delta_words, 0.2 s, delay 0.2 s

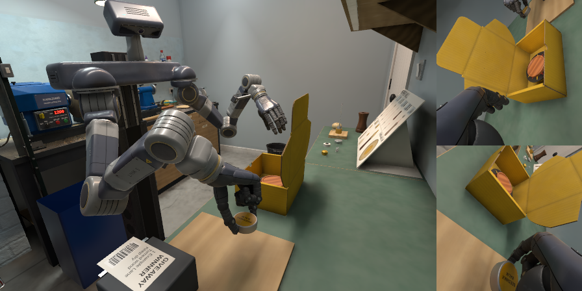R 37 295 385, 25 94 -24, 69 0 72, 30, tips 15 16 125, 15 77 125, 6 45 63, -10 42 56, -22 41 51. L 208 235 867, 35 93 -11, -6 14 99, 96, tips 15 12 123, 21 -106 124, 4 -106 125, -13 -107 122, -28 -104 102. Base. Camera 388, -2 32 95, 100 6 0

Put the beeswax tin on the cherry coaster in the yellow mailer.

R right 26 up 27 away 92 tipaway 1 ccw 4 close 15t501519497i502482497m500500500r500501499l501499501 L right 0 B500500500
